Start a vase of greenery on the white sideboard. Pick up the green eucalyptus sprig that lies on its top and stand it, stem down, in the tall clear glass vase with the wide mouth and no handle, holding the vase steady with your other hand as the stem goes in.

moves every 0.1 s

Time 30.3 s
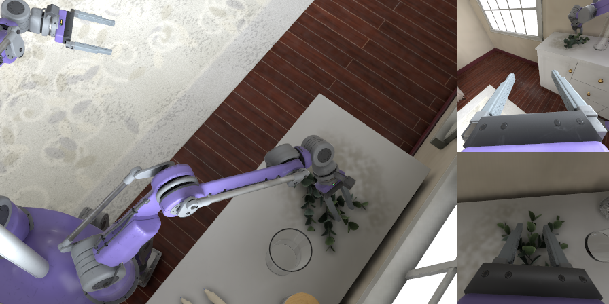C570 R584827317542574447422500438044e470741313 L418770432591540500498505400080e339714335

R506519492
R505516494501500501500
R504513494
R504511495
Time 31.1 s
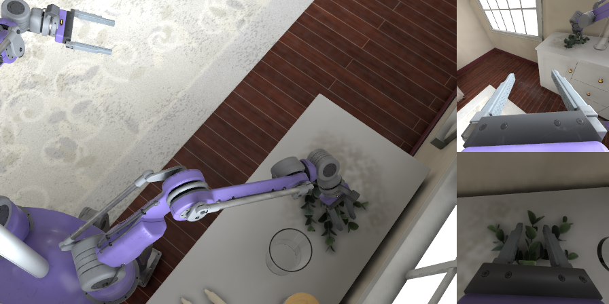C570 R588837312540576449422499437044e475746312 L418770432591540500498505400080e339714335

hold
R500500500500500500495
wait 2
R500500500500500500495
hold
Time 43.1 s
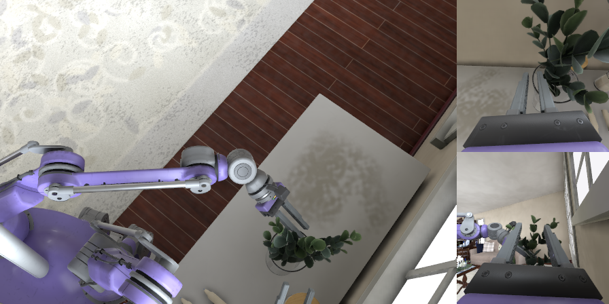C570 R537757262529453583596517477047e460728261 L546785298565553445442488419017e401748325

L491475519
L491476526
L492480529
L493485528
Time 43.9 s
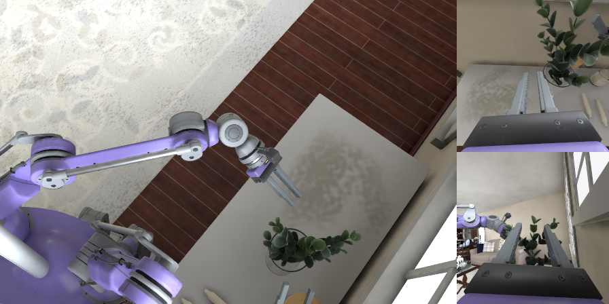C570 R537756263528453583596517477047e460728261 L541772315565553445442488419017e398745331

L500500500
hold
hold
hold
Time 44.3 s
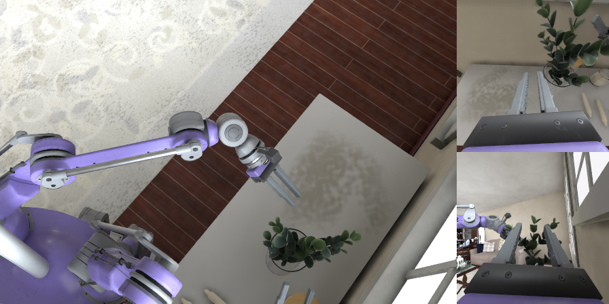C570 R537756263528453583596517477047e460728261 L541772315565553445442488419017e398745331

hold
hold
hold
hold
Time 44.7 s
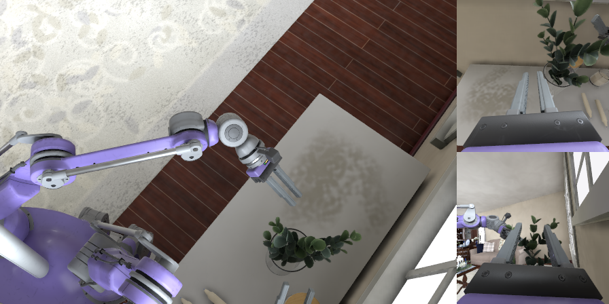C570 R537756263528453583596517477047e460728261 L541772315565553445442488419017e398745331

done
